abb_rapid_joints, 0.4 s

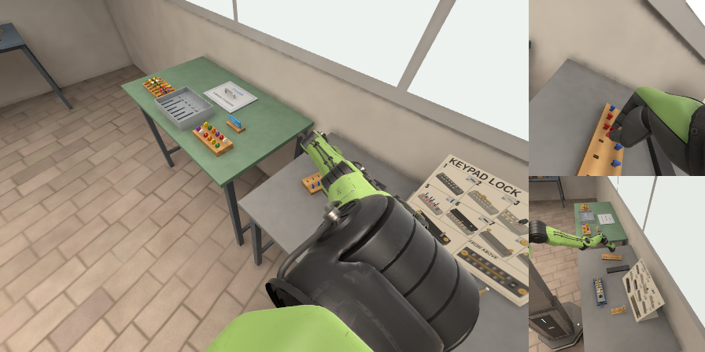R joints 21 45 36 -66 92, 350 -697 82, -2 -7 -100, -38 -92 7, 0, tips 15 38 124, 16 53 125, 6 45 65, -10 42 57. Torso joints 904. Base. Head -46 52. Camera 103 -55 803, 43 -45 -78, -72 -70 0
MoveAbsJ [20.6,44.7,36.5,-66.1,92.4], vmax, fine, tool0;
g_MoveTo 0.0;
Set_thumb [15.2,38.0,123.9];
Set_index [16.5,52.6,125.3];
Set_middle [6.5,44.7,64.5];
Set_ring [-9.9,41.9,57.3];
Set_torso [903.9];
Set_base [0.0,0.0,0.0];
Set_head [-45.8,51.6];

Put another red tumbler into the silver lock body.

MoveAbsJ [15.6,46.9,41.6,-62.6,90.6], vmax, fine, tool0;
Set_thumb [16.0,44.4,121.8];
Set_index [17.3,45.7,122.8];
Set_middle [6.5,44.8,64.5];
Set_ring [-9.8,41.1,58.0];
Set_base [-0.1,0.0,0.0];
